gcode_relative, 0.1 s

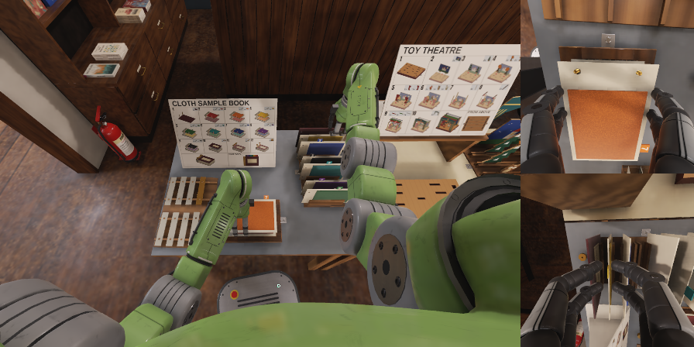R 631 -416 974, 9 -1 -100, -98 16 -9, 12, tips 18 -14 147, 18 14 147, -18 14 146, -18 -14 147. L 378 9 864, 0 1 -100, 99 -17 0, 124, tips 18 70 147, 18 -70 148, -18 -70 147, -18 70 147. Base. Head -10 60. Camera 100 -14 1645, 49 -9 -87, -17 -98 0

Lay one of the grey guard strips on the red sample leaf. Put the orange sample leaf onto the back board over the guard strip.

T1 G91 G1 X0.0 Y0.0 Z0.0 A0.0 B0.0 C0.0 S11.2
T2 G91 G1 X-0.9 Y0.2 Z1.0 A-0.6 B0.1 C0.0 S109.1
